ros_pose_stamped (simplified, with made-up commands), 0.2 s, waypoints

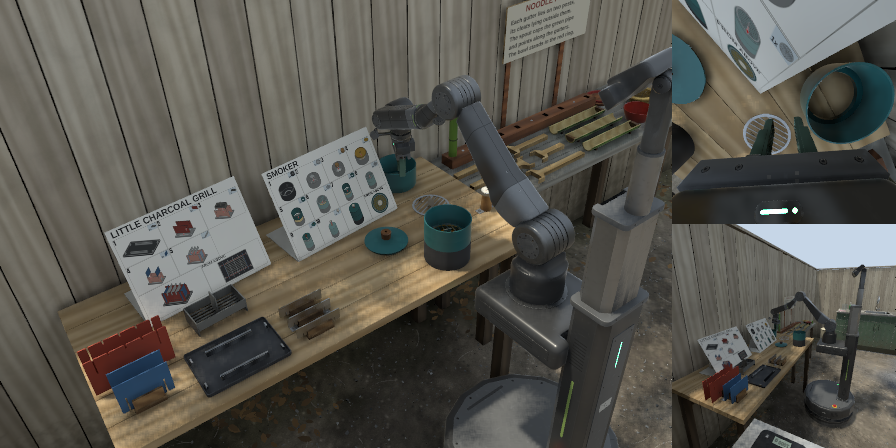R 710 -45 124, 0 0 -100, 87 -49 0, 28. Base. Camera -793 1118 1331, 69 -41 -60, -55 -83 -8
pose: {position: {x: 0.7101, y: -0.0447, z: 0.1243}, orientation: {x: -0.863, y: -0.505, z: 0.001, w: 0.001}}
gripper: {position: 0.0281}
base: {forward: 0.0000, left: 0.0000, turn_left: 0.000}

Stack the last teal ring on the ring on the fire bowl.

pose: {position: {x: 0.7394, y: -0.0563, z: 0.1131}, orientation: {x: -0.868, y: -0.497, z: -0.002, w: -0.001}}
base: {forward: -0.0001, left: 0.0000, turn_left: 0.000}
